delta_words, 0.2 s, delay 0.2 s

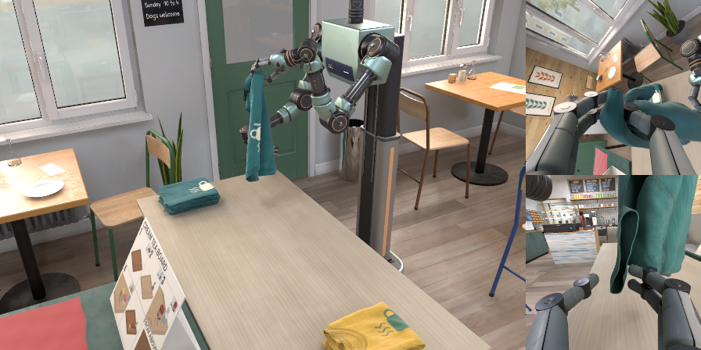R -1 845 1942, 42 11 -90, -91 0 -42, 40, tips 0 -29 145, 12 28 146, -12 28 147. L -44 470 1883, -84 44 32, 52 82 24, 2, tips 0 8 142, 12 -10 145, -12 -12 146. Base. Camera 1035, -2 43 90, 100 4 0

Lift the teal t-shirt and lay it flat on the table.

R right 5 near 13 tipaway 0t500500500i500500500m500500500 L right 0 tipaway 0 close 2t500483491i500515493m500517493 B500500500
